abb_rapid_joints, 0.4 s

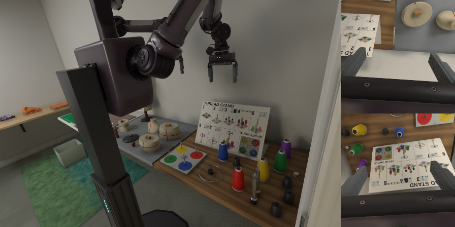R joints -22 142 27 115 -61 39 149, 439 -271 465, 0 0 -100, 1 100 0, 110. L joints 134 18 -121 91 -75 41 157, 504 92 496, 0 0 -100, 0 100 0, 110. Torso joints 869. Base. Camera -304 -656 645, 64 67 -37, 68 -72 -14
T_ROB_R: MoveAbsJ [-21.6,141.7,27.2,115.5,-61.5,38.8,148.7], vmax, fine, tool0;
T_ROB_R: g_MoveTo 110.0;
T_ROB_L: MoveAbsJ [134.0,17.9,-120.9,90.7,-75.1,41.1,156.7], vmax, fine, tool0;
T_ROB_L: g_MoveTo 110.0;
Set_torso [869.3];
Set_base [0.0,0.0,0.0];

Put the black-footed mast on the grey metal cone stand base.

T_ROB_R: MoveAbsJ [-13.2,138.7,17.6,116.9,-63.0,35.3,144.5], vmax, fine, tool0;
T_ROB_L: MoveAbsJ [134.1,18.0,-120.8,90.9,-75.1,41.0,156.8], vmax, fine, tool0;
Set_base [0.2,0.1,0.0];
